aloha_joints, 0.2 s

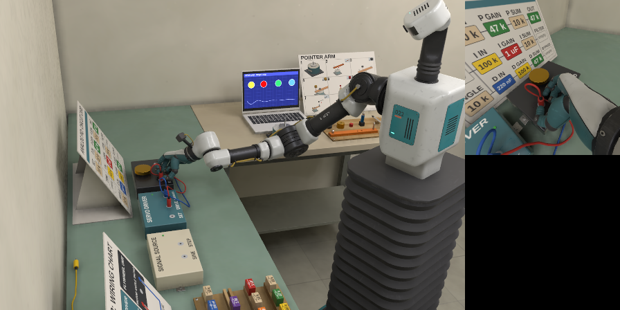R joints 21 38 68 -3 -56 106, 537 -633 56, 61 -3 -79, -6 -100 -1, 14, tips 18 27 107, 17 67 108, 6 44 74, -10 41 64, -22 40 59. Torso joints 350. Base. Camera 1383 713 977, -59 -67 -46, -76 65 4
[0.364, 0.662, 1.193, -0.049, -0.971, 1.842, 0.14, 0.018, 0.027, 0.107, 0.017, 0.067, 0.108, 0.006, 0.044, 0.074, -0.010, 0.041, 0.064, -0.022, 0.040, 0.059, 0.350, 0.000, 0.000, 0.000]

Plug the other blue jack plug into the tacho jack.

[0.309, 0.718, 1.304, 0.007, -1.041, 1.859, 0.38, 0.016, 0.011, 0.117, 0.015, 0.087, 0.123, 0.006, 0.044, 0.074, -0.010, 0.041, 0.066, -0.022, 0.040, 0.059, 0.350, 0.000, 0.000, 0.000]
